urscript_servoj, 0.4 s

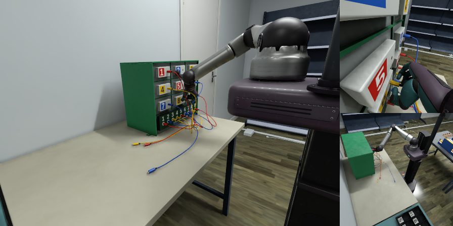R joints 65 81 60 98 42 -69 -23, 582 -290 166, 51 -5 -86, -5 -100 3, 12, tips 17 28 106, 17 66 108, 7 44 72, -10 41 61, -22 39 56. Torso joints 866. Base. Camera -9 576 418, 61 -73 -31, -77 -63 -3
servoj([1.1284, 1.4184, 1.0395, 1.7145, 0.7402, -1.2119, -0.3999])
rq_move(222)
set_thumb([0.017, 0.028, 0.106])
set_index([0.017, 0.066, 0.108])
set_middle([0.007, 0.044, 0.072])
set_ring([-0.010, 0.041, 0.061])
set_little([-0.022, 0.039, 0.056])
set_torso([0.866])
set_base([0.000, 0.000, 0.0000])

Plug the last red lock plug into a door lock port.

servoj([1.2430, 1.3115, 1.1040, 1.8754, 0.7930, -1.2418, -0.4149])
rq_move(224)
set_middle([0.006, 0.044, 0.074])
set_ring([-0.010, 0.039, 0.065])
set_little([-0.021, 0.039, 0.059])
set_base([0.000, 0.000, 0.0001])
